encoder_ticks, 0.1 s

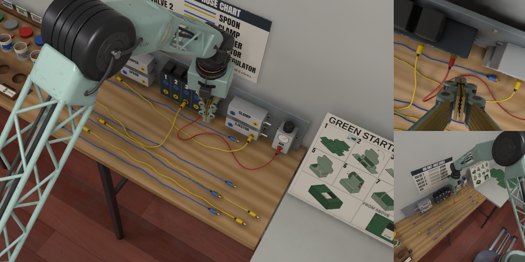R joints 14 40 92 0 45 -22, 857 -209 961, 6 -1 -100, 12 -99 2, 0. Torso joints 86. Base. Camera 33 -484 2098, 54 20 -82, 42 -91 5
2211,2506,3093,2053,2557,1803,0,86,0,0,2048

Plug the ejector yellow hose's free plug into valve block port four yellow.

2160,2506,3093,2060,2568,1789,0,86,0,0,2048
